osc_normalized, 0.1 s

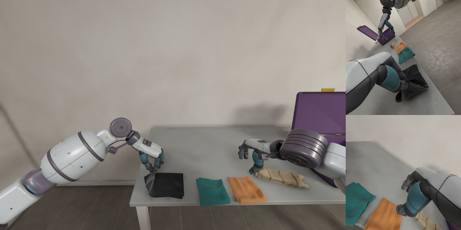R 671 -342 957, 14 0 -99, 99 3 14, 55, tips 21 20 153, 30 96 154, 6 96 155. L 673 90 916, 1 -6 -100, 0 100 -6, 0, tips 21 -47 154, 27 -64 155, 6 -62 155. Base. Head 0 24. Camera 239 0 1389, 91 0 -41, 0 -100 0

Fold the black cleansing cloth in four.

[-0.003, -0.077, 0.002, -0.001, 0.001, -0.008, 0.06, 0.000, 0.000, 0.000, 0.000, 0.000, 0.000, 0.000, 0.000, 0.000, 0.005, -0.053, -0.005, 0.081, 0.000, -0.001, 0.99, 0.000, 0.000, 0.000, 0.000, 0.000, 0.000, 0.000, 0.000, 0.000, 0.000, 0.000, 0.000, 0.000, 0.000]
